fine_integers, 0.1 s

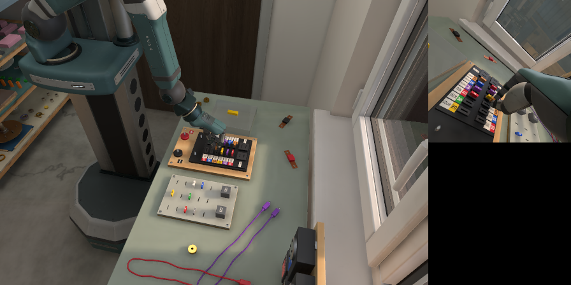R 111 511 776, 1 9 -100, 13 99 9, 0, tips 15 38 124, 16 53 126, 6 45 63. Base. Camera 789 662 1533, -66 -15 -73, -22 98 -1
11051,51141,77630,2083,31304,1357,0,1544,3826,12398,1631,5349,12558,635,4512,6276,0,0,0

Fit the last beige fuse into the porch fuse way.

10798,51208,76913,1651,31148,1418,0,1700,4609,12169,1763,4564,12247,634,4508,6255,2,0,-4
